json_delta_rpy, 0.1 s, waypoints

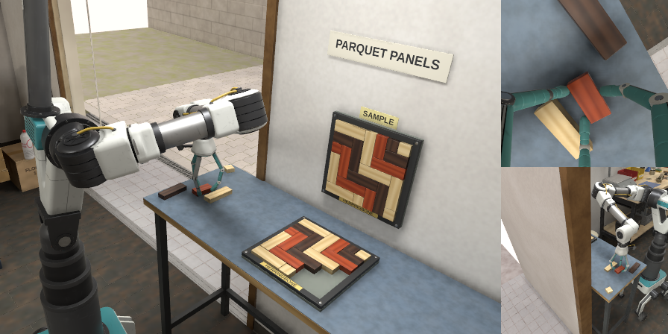R 502 43 18, 0 0 -100, 83 57 0, 49, tips 0 -31 199, 27 16 199, -26 15 200. Base. Camera -162 -1114 797, 53 71 -46, 81 -58 5

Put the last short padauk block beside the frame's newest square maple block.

{"arm": {"position": {"x": 0.0, "y": 0.0, "z": -0.3}, "rotation": {"roll": 0.2, "pitch": -0.2, "yaw": -0.3}, "grip": 0.26, "thumb": {"thumb_x": 0.0, "thumb_y": 0.9, "thumb_z": 0.0}, "index": {"index_x": -2.1, "index_y": -2.0, "index_z": 0.0}, "middle": {"middle_x": 2.5, "middle_y": -1.9, "middle_z": 0.0}}, "base": {"forward": 0.0, "left": -0.1, "turn_left": 0.0}}
